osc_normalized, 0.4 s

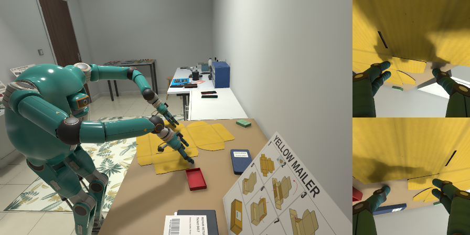R 708 -153 826, 51 34 -79, -33 93 18, 87, tips 0 -53 146, 12 51 147, -12 51 147. L 610 193 827, 61 -2 -79, -22 96 -19, 87, tips 0 53 146, 12 -51 147, -12 -51 147. Base. Camera 766 -960 1357, -11 91 -39, 99 9 -7

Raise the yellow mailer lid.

[0.002, -0.002, -0.022, 0.000, 0.000, 0.000, -0.40, 0.000, 0.000, 0.000, 0.000, 0.000, 0.000, 0.000, 0.000, 0.000, 0.004, 0.003, -0.020, 0.000, 0.000, 0.000, -0.39, 0.000, 0.000, 0.000, 0.000, 0.000, 0.000, 0.000, 0.000, 0.000, 0.000, 0.000, 0.000]
